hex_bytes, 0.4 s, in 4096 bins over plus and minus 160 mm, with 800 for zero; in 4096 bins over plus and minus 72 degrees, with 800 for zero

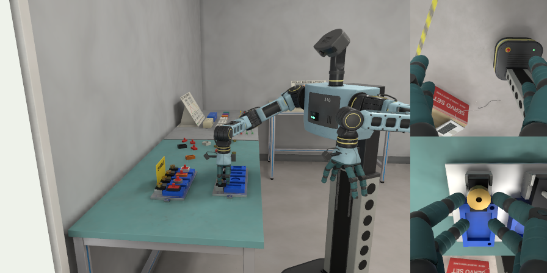R 73 560 1361, 0 100 0, 14 0 99, 30, tips 18 -23 131, 19 23 131, -19 20 130, -19 -20 130. L 434 422 955, 0 100 0, -37 0 93, 112, tips 19 66 131, 19 -66 131, -19 -66 131, -19 66 131. Base. Camera 621, -1 25 97, 100 3 0

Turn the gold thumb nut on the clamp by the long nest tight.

83C8957F97F97FF3E7BA380080080080080080080080E8058007F3808800800800800800800000800800800800800800800800800800800800800800800
